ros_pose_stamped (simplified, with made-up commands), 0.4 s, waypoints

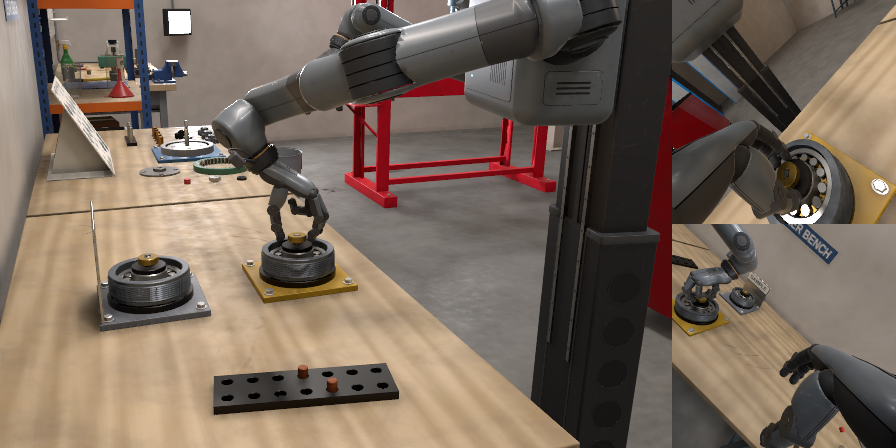R 356 -468 267, 0 0 -100, 95 33 0, 71, tips 17 3 124, 28 90 125, 6 90 125, -13 40 67. L 462 -46 93, 1 1 -100, 100 -9 0, 41, tips 16 -18 124, 26 -75 125, 6 -75 125, -13 -40 66. Camera 574 1158 492, -15 -94 -30, -99 15 0
right_pose: {position: {x: 0.3565, y: -0.4677, z: 0.2668}, orientation: {x: 0.580, y: 0.815, z: -0.001, w: 0.002}}
right_gripper: {position: 0.0707}
right_thumb: {thumb_x: 0.0172, thumb_y: 0.0029, thumb_z: 0.1237}
right_index: {index_x: 0.0275, index_y: 0.0902, index_z: 0.1252}
right_middle: {middle_x: 0.0056, middle_y: 0.0900, middle_z: 0.1248}
right_ring: {ring_x: -0.0131, ring_y: 0.0404, ring_z: 0.0669}
left_pose: {position: {x: 0.4620, y: -0.0462, z: 0.0930}, orientation: {x: -0.737, y: -0.676, z: -0.004, w: 0.000}}
left_gripper: {position: 0.0407}
left_thumb: {thumb_x: 0.0162, thumb_y: -0.0178, thumb_z: 0.1238}
left_index: {index_x: 0.0261, index_y: -0.0748, index_z: 0.1246}
left_middle: {middle_x: 0.0056, middle_y: -0.0752, middle_z: 0.1245}
left_ring: {ring_x: -0.0131, ring_y: -0.0401, ring_z: 0.0663}

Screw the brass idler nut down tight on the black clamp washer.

right_pose: {position: {x: 0.3563, y: -0.4675, z: 0.2669}, orientation: {x: 0.580, y: 0.815, z: -0.002, w: 0.002}}
right_gripper: {position: 0.0706}
right_thumb: {thumb_x: 0.0173, thumb_y: 0.0026, thumb_z: 0.1236}
right_index: {index_x: 0.0275, index_y: 0.0905, index_z: 0.1244}
right_middle: {middle_x: 0.0056, middle_y: 0.0899, middle_z: 0.1248}
right_ring: {ring_x: -0.0133, ring_y: 0.0404, ring_z: 0.0665}
left_pose: {position: {x: 0.4614, y: -0.0462, z: 0.0925}, orientation: {x: -0.398, y: -0.917, z: 0.001, w: 0.001}}
left_gripper: {position: 0.0302}
left_thumb: {thumb_x: 0.0172, thumb_y: -0.0238, thumb_z: 0.1238}
left_index: {index_x: 0.0261, index_y: -0.0698, index_z: 0.1246}
left_middle: {middle_x: 0.0056, middle_y: -0.0702, middle_z: 0.1245}
left_ring: {ring_x: -0.0132, ring_y: -0.0403, ring_z: 0.0661}
